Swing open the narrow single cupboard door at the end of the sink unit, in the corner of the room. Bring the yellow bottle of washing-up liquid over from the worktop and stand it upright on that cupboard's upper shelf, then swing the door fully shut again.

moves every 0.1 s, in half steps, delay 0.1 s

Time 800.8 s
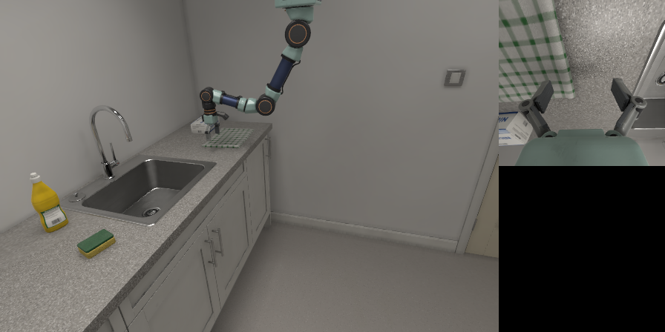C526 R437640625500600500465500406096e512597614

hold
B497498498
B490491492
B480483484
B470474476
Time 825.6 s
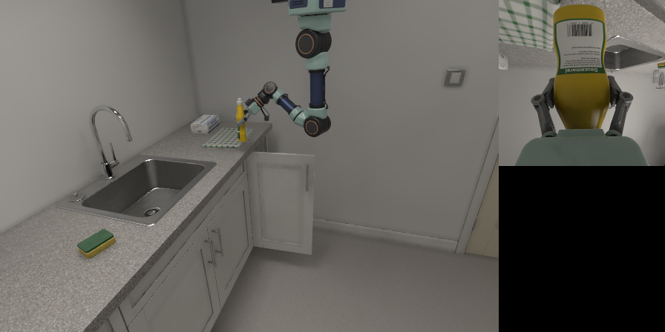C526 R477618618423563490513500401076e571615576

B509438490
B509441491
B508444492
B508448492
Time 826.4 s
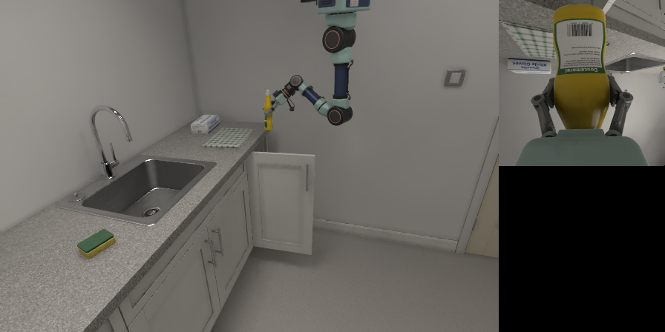C526 R515618655422563494508500400076e606615608

B504472496
B504478497
B503483497
B502488498
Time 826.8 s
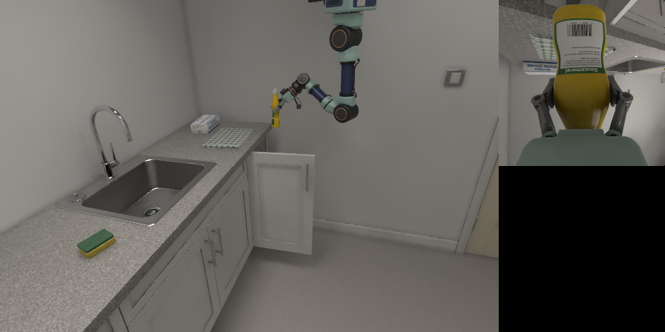C526 R525618665422563495507500400076e615615616

hold
hold
hold
hold
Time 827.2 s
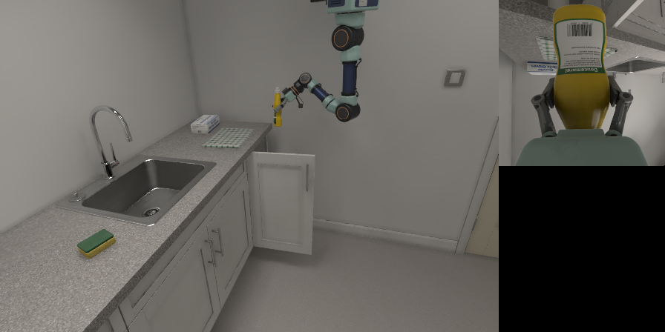C526 R527618667422562495506500400076e618615618

hold
R500500500
R500508500e500510500
R500518500e499522502
R500528500e499532502
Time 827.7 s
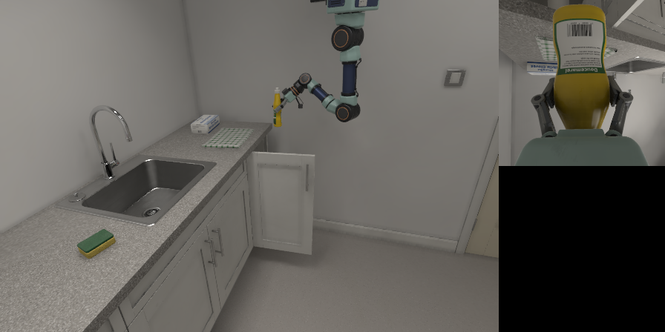C526 R527619667422563495506500400076e618615618

R500534500e500538500
R502544501e501542498
R502550501e502542496
R500548500e502542496
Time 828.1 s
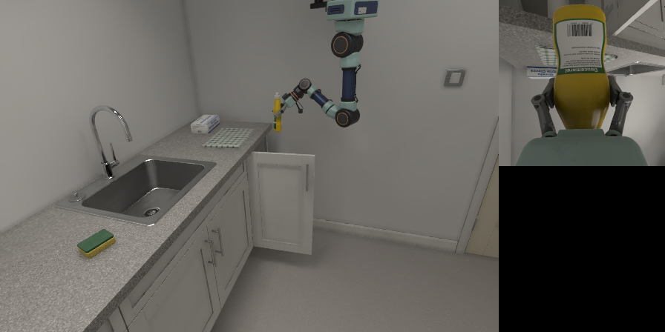C526 R527627667422562495506500400076e618623618

R500542500e500542500
R500538500e499542502
R500540500e499544502
R500540500e499544502
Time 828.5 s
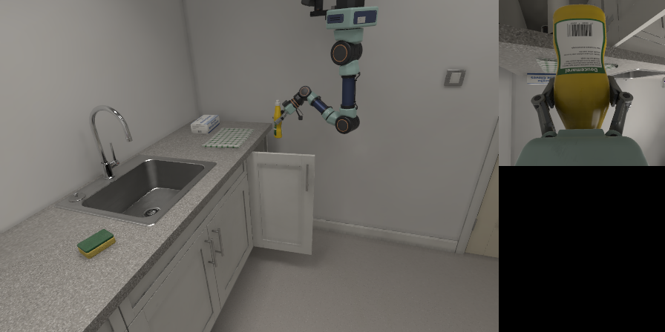C526 R527637667422563495506500400076e618632617

R501542503e500544500
R502538501e499542502
R500536500e499542502
R500538500e499542502
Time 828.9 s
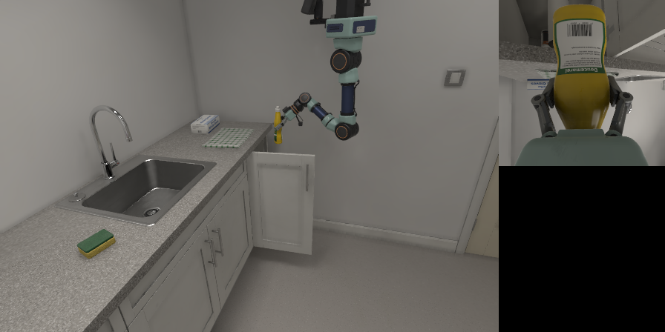C526 R527646667422562495506500400076e618641617

R500538500e499542502
R500540500e499542502
R500540500e499542502
R500540500e499542502
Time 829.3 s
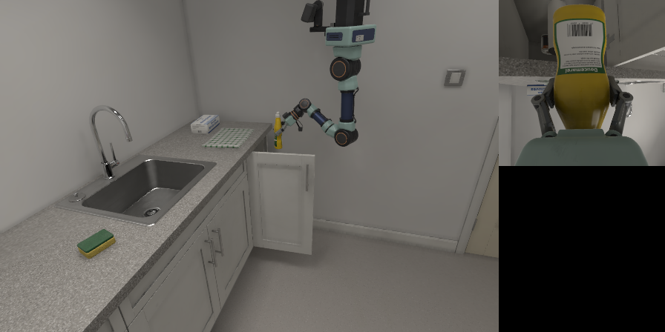C526 R527655667422563495506500400076e618650618

R500540500e500542500
R500538500e499542502
R502540501e499542502
R501540503e499542502
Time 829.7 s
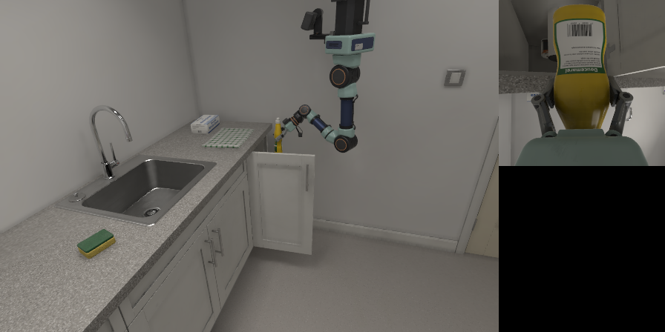C526 R527664667422563495506500400076e618659617

R500538500e499542502
R500534500e498542504
R500528500e495544504
R500520500e495534504
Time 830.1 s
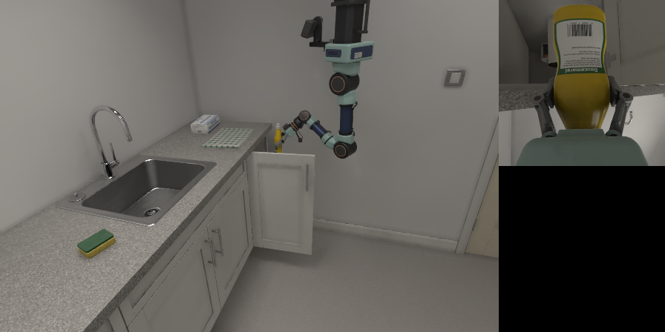C526 R527672667422563495506500400076e618668618

R500508500
hold
hold
hold
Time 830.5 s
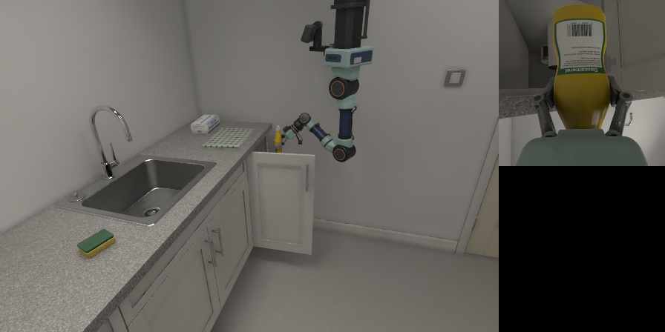C526 R527675667422562495506500400076e618672618

hold
R492522516500508500500
R484546535500516500500
R479564548500522500500
